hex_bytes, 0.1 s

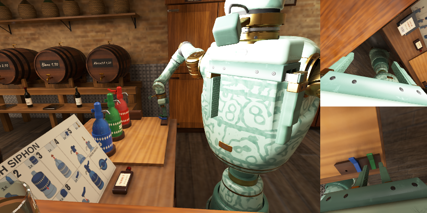R 18 476 1215, 17 99 -2, 10 0 100, 30. L 127 122 272, 0 100 0, -56 0 83, 110. Base. Camera 531, -1 33 95, 100 4 0

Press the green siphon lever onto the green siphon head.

7FA7F980F800800800BAE800800800800800800000800800800
